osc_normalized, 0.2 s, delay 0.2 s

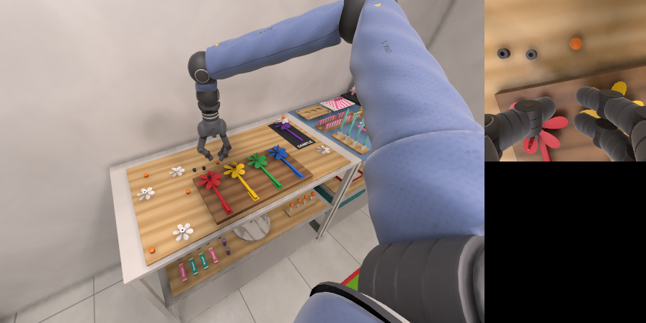R 762 -248 117, -1 0 -100, -21 -98 1, 19, tips 0 -22 177, 15 20 178, -15 20 178. Base. Head -28 41. Camera 131 -46 659, 66 -35 -66, -47 -89 0

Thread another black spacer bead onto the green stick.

[0.133, 0.187, -0.138, 0.000, 0.000, 0.000, 0.75, 0.000, 0.000, 0.000, 0.000, 0.000, 0.000, 0.000, 0.000, 0.000, 0.000, 0.000, -0.001, 0.000, 0.000]
